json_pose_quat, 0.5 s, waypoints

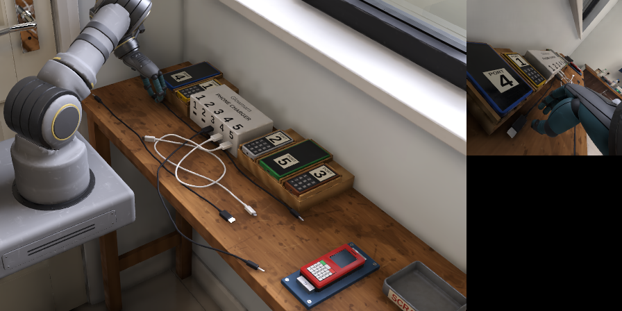R 429 258 832, 18 -4 -98, 15 -99 7, 21, tips 13 23 104, 18 56 105, 3 57 105. Base. Camera -267 -941 1689, 50 63 -60, 81 -59 5
{"arm": {"position": [0.429, 0.258, 0.832], "rotation": [0.029, 0.993, 0.076, 0.088], "gripper": 0.021, "thumb": [0.013, 0.023, 0.104], "index": [0.018, 0.056, 0.105], "middle": [0.003, 0.057, 0.105]}, "base": [0.000, 0.000, 0.000]}

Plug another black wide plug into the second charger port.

{"arm": {"position": [0.429, 0.258, 0.836], "rotation": [0.011, 0.972, 0.225, 0.071], "thumb": [0.013, 0.022, 0.104], "middle": [0.003, 0.056, 0.105]}}
